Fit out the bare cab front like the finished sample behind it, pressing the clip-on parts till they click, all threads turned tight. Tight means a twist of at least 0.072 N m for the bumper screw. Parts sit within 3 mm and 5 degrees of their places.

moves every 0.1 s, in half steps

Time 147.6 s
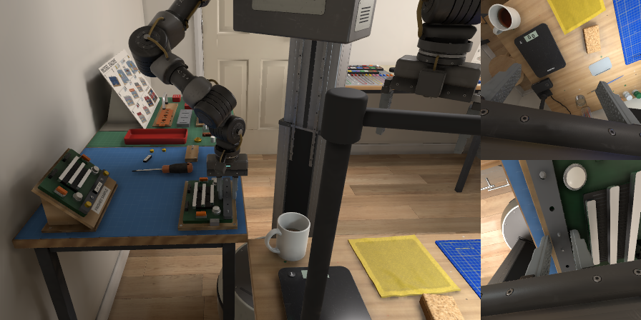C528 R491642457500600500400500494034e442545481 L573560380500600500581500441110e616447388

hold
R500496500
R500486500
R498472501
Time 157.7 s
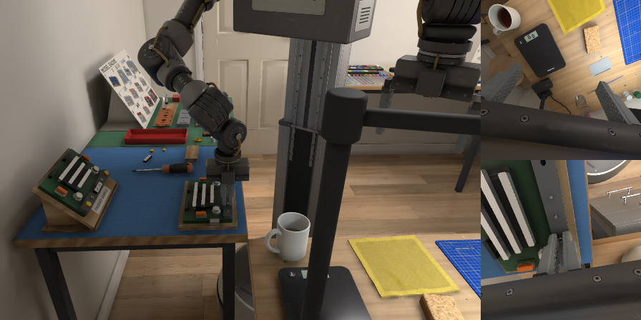C528 R492639446499600500600501497008e448551483 L573560380500600500581500441110e616447388

R502504499500622500500
R500504500498582500500
hold
R500504500500508500500
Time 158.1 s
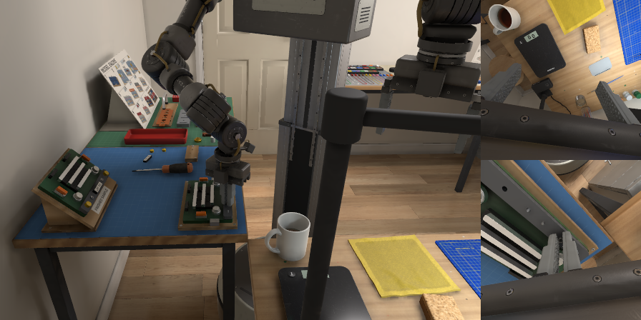C528 R492639446499600500588500452008e449555486 L573560380500600500581500441110e616447388

hold
hold
R500504500500500498510
R500504500500500500506
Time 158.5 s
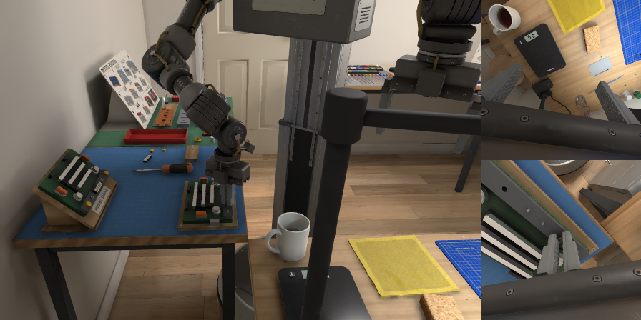C528 R492639446500600500588500452009e449555486 L573560380500600500581500441110e616447388

Re497496497
hold
R500498500500474500500
R500496500500426500500
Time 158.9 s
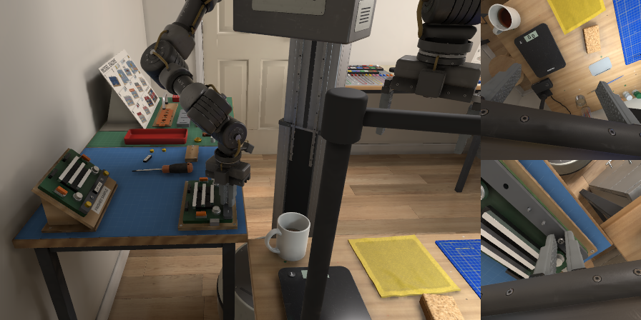C528 R492640446499600500593501462014e449554485 L573560380500600500581500441110e616447388

R500494498500388500500
R500496498500372498500
R500498500500370498500e489462472
R498500501500372500500
